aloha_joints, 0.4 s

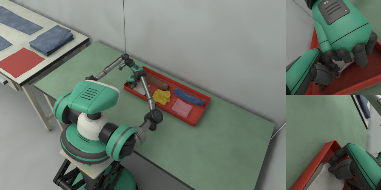R joints 88 6 -59 70 71 -76 -45, 609 103 36, 27 -9 -96, -7 99 -11, 0, tips 14 38 124, 23 52 125, 7 53 126, -10 43 56, -22 42 51. L joints 87 20 -42 49 87 -84 -68, 692 109 35, 9 -12 -99, -8 99 -13, 0, tips 17 -38 124, 25 -48 125, 6 -43 123, -10 -43 56, -22 -42 51. Torso joints 126. Base. Camera -328 -590 1274, 55 36 -76, 57 -82 3
[1.511, 0.346, -0.733, 0.863, 1.521, -1.462, -1.184, 0.00, 0.017, -0.038, 0.124, 0.025, -0.048, 0.125, 0.006, -0.043, 0.123, -0.010, -0.043, 0.056, -0.022, -0.042, 0.051, 1.535, 0.098, -1.035, 1.226, 1.239, -1.334, -0.788, 0.00, 0.014, 0.038, 0.124, 0.023, 0.052, 0.125, 0.007, 0.053, 0.126, -0.010, 0.043, 0.056, -0.022, 0.042, 0.051, 0.126, 0.000, 0.000, 0.000]

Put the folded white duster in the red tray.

[1.526, 0.352, -0.770, 0.888, 1.468, -1.468, -1.132, 0.00, 0.020, -0.076, 0.103, 0.016, -0.029, 0.115, 0.004, -0.030, 0.113, -0.010, -0.044, 0.056, -0.021, -0.042, 0.051, 1.498, 0.114, -0.997, 1.234, 1.280, -1.296, -0.851, 0.00, 0.021, 0.076, 0.103, 0.019, 0.033, 0.116, 0.005, 0.033, 0.114, -0.011, 0.044, 0.055, -0.021, 0.041, 0.052, 0.126, 0.000, 0.000, 0.000]
